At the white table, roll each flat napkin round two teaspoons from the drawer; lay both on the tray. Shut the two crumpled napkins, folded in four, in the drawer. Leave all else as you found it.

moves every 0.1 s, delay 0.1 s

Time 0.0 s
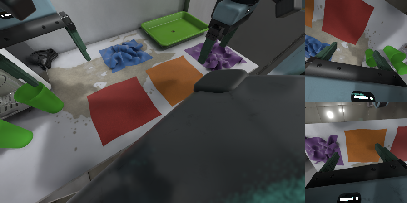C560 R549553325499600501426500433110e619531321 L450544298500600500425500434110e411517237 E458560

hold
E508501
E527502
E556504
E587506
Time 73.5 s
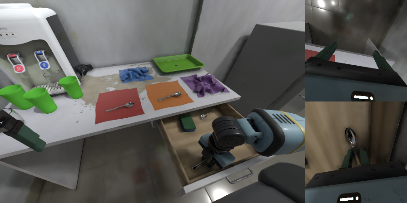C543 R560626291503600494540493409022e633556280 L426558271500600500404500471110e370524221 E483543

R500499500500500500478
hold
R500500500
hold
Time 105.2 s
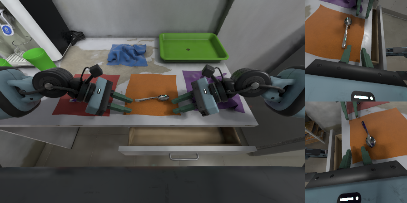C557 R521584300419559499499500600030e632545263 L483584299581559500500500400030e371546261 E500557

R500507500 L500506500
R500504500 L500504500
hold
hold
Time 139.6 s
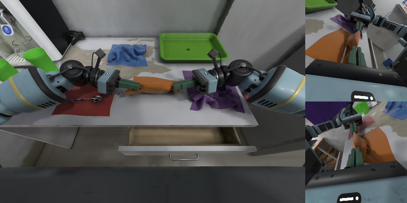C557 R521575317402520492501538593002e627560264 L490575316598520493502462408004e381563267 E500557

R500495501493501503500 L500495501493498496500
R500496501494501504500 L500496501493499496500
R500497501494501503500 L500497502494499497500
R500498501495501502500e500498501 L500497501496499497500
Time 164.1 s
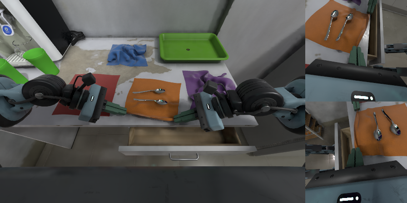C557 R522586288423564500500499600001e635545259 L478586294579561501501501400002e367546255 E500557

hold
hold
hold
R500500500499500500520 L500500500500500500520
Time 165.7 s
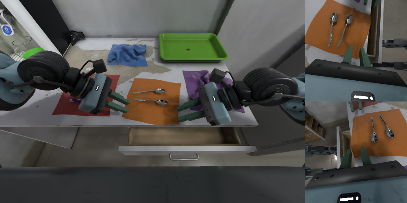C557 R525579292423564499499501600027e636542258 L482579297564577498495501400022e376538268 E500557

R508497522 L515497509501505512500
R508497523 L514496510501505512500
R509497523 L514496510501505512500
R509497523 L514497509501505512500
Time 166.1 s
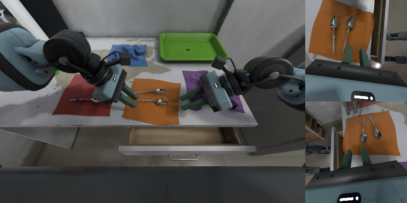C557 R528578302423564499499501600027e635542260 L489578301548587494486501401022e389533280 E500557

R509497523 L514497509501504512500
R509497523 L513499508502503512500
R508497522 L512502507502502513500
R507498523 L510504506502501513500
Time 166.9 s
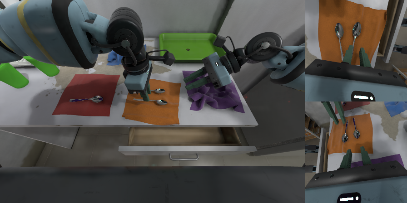C557 R534576322423564499499501600027e629542267 L499580307511599498481500402022e417522293 E500557

R501501518 L507502504502500509500
R501501513 L505502503502500506500
R500501508 L504502502501500504500
R500501505 L502501502500500503500
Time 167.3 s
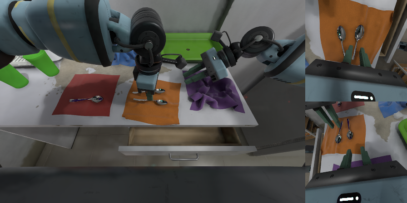C557 R534577328423564499499501600027e626543270 L501581309501600500481500402022e425519295 E500557

hold
hold
hold
L500505500
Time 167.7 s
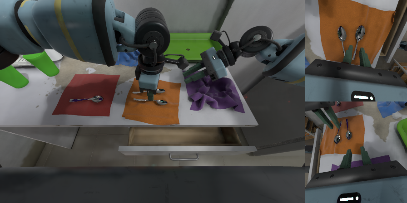C557 R534577329423564499499501600027e626543271 L501581309500600500481500402022e426519295 E500557

L501510500501499500500
L501514500
L501515501500498500500
L501514501
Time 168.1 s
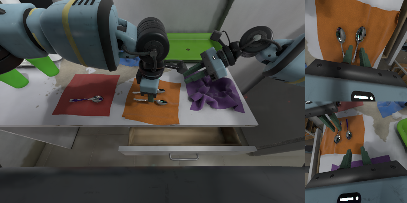C557 R534577329423564499499501600027e626543271 L502586309499600500483500401022e426522296 E500557

L501511500
L500506500
L500502500500500499500
hold
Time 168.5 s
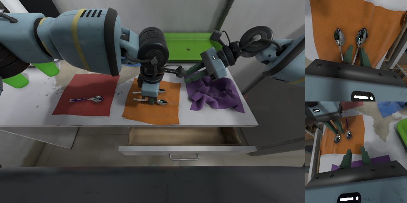C557 R534577329423564499499501600027e626543271 L502589309500600500484500401022e426524296 E500557

hold
L500500500500500500478
hold
hold
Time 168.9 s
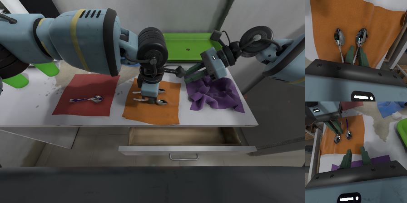C557 R534577329423564499499501600027e626543271 L502589309500600500484500401005e426524296 E500557

hold
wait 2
L500498500
L500495500
L500492500
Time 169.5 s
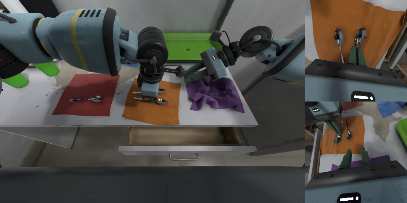C557 R534577329423564499499501600027e626543271 L502588309500600500484500401004e426524296 E500557

L500489501
L500488502500499500500
L500488504500498500500
L499492509500496500500
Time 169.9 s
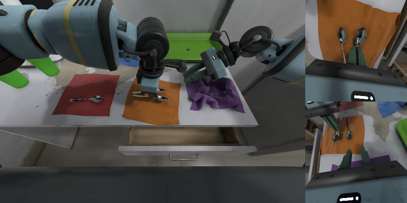C557 R534577329423564499499501600027e626543271 L502583310500600500485500401004e426521295 E500557

L498497513500494500500
L498500515500493500500
L498500515500493501500
L499500514500493501500
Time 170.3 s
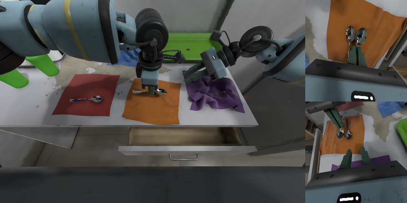C557 R534577329423564499499501600027e626543271 L501582316500600500495500400004e427521295 E500557

L499500513500494500500
L499502510500496500500
L499503507501497500500
L500504503
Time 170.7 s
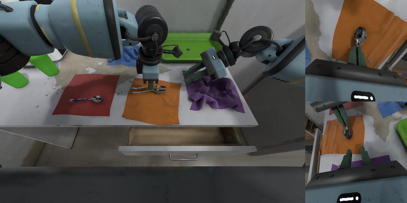C557 R534577329423564499499501600027e626543271 L501583321500600500502500400004e428522296 E500557

L500503501e501499500
Le502497500
hold
L500501500
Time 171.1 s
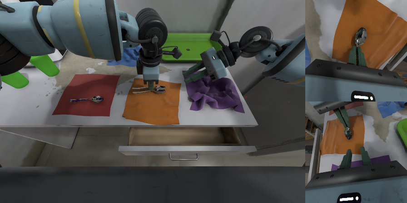C557 R534577329423564499499501600027e626543271 L501584321500600501503501400004e428522296 E500557

hold
L499501500499500500500
L500502499
L500504499499499499500
L500504499
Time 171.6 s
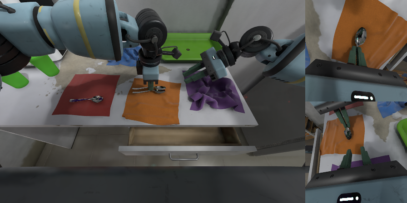C557 R534577329423564499499501600027e626543271 L501585321500600500503500400004e428523296 E500557

L500503500
L500503500
L500503500
L500502500
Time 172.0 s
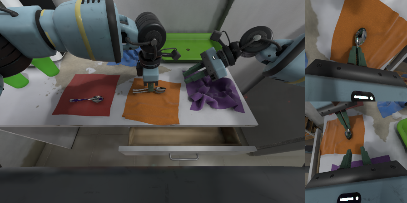C557 R534577329423564499499501600027e626543271 L501587321500600499503499400004e428523296 E500557

L500502500
L500502500
L500502500
L500500500
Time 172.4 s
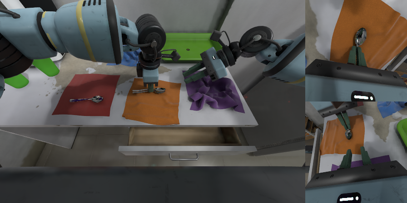C557 R534577329423564499499501600027e626543271 L501587321500600499503499400004e428524296 E500557

hold
hold
hold
hold
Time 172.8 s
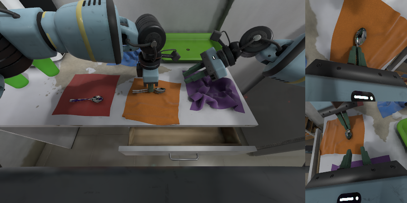C557 R534577329423564499499501600027e626543271 L501587321500600499503499400004e428524296 E500557

hold
L500500500500500500514
L500500500500500500508
hold
hold
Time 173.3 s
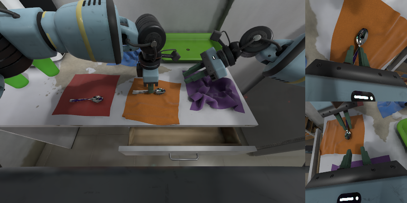C557 R534577329423564499499501600027e626543271 L501587321500600499503499400012e428524296 E500557

L500500500500500500508
hold
hold
hold
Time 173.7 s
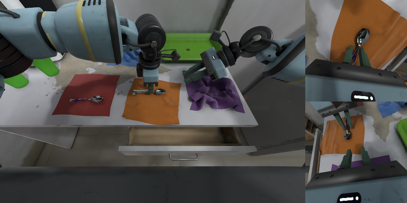C557 R534577329423564499499501600027e626543271 L501587321500600499503499400020e428524296 E500557

hold
hold
R500500500500500500503 L500497500500500500504
R499500500 L500493500
R499501500500501500500 L500488500
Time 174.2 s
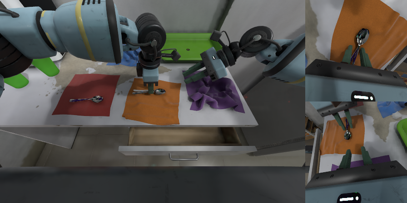C557 R534577329423564499499501600030e626543271 L501586321500600499503499400024e428523296 E500557

R498501500500502500500 L499485501500501499506
R498502500500502500500 L498488503500502497500
R497502501500502500500 L496493505500502494500
R497502501500503500500 L494498507499502491500
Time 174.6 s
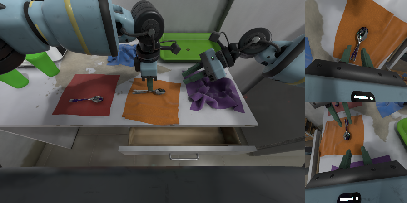C557 R533578329423564501502501600030e626544271 L500581322505600499501499400030e424522295 E500557

R496502501500503500500 L494500508499503490500
R497502501500502500500 L494499509499503490500
R497502500500502500500 L494499508499503490500
R496502500500503500500 L493499508500503489500
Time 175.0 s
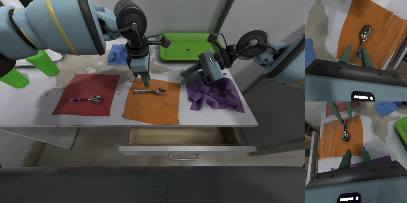C557 R532578329423564504506501600030e626544271 L497580326521598497496498400030e416526294 E500557

R496502500500503500500 L493500508500503489500
R497502501500503500500 L494499509499503490500
R497502501500502500500 L494499509499503490500
R497501501501502500500 L494499508500503490500
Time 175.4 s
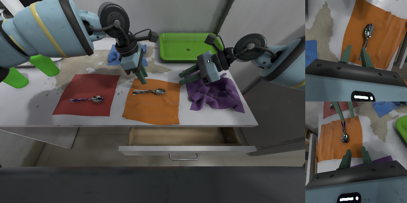C557 R530579330424564507510501599030e626544271 L494580330536593495491498400030e409531292 E500557

R497501500501503500500 L493499508499503490500
R497502500500503500500 L493498508499503490500
R497503501500502500500 L493499508500503490500
R496504501500501500500 L494499507500502490500
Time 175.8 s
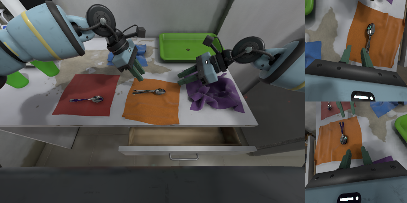C557 R529580330424564511514500599030e626544271 L491579333549587493486499401030e403537289 E500557

R496504501500501500500 L494500507499502489500
R496505501500501500500 L496502505498502489500
R497506500 L498504504498500490500
R497506500 L499506503499500490500
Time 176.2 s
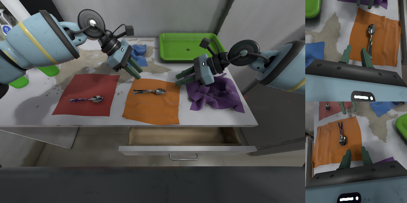C557 R527582330424564512515500599030e625544271 L489579336563577490484500401030e400543287 E500557

R498506500 L499506503499500489500
R498507500 L498506503498500490500
R499507500 L498506502498500491500
R500505500 L499509501499500494500
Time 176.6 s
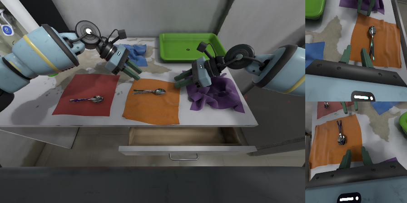C557 R526585330424564512515500599030e625546272 L489582337574566488484500401030e398550285 E500557

R500504500 L499512501500500497500
R500504500 L500511500
L501508500
L500505500
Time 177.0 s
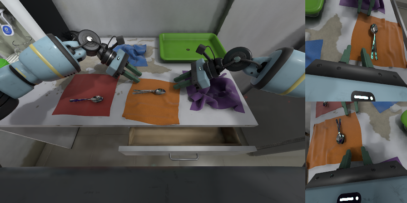C557 R526587330424564512515500599030e625546272 L489587337576564488484500401030e398553284 E500557

hold
L500500500
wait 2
R500501499 L500500498
R500502498 L500501497e497497499
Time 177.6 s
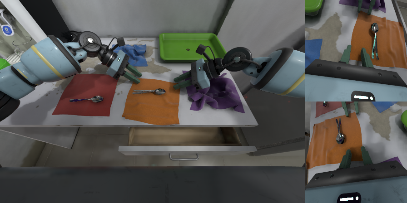C557 R526587330424564512515500599030e625547272 L489587337575564488484500401030e397553284 E500557

R500501498
hold
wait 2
R500501500 L500501500
R500502500 L500502500
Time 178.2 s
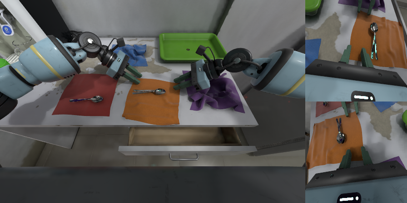C557 R526587329424564512515500599030e625547271 L489587336575564488484500401030e397552284 E500557

R500503500 L500502500
L500502500
R500502500 L500503500
R500503500
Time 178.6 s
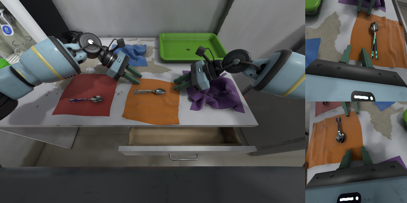C557 R526588329424564512515500599030e625547272 L489588336576564488484500401030e397553284 E500557

R500503500500500500497
R500504500499500499509 L500503500
R500503499499500499497 L500503499499500500497
R499503498 L499503498
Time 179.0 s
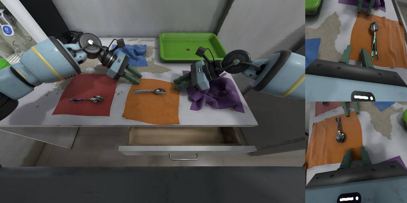C557 R526588330424564512515500599029e625547272 L489588336576564488484500401030e397553284 E500557

R499503498 L499503498500500501497
R500503497499500500497 L499503497
R500503497 L499503497500500501497
R500503497500500499497 L500503497
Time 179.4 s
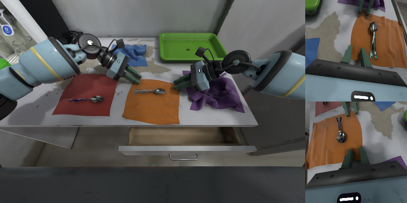C557 R526588329424564512515500599022e625547271 L488588335576564488484500401022e396553283 E500557

R499503497 L500503497499500500497
R500503497499500500497 L500503497
R500503497 L499503497500500501497
R500503497499500499497 L499503497
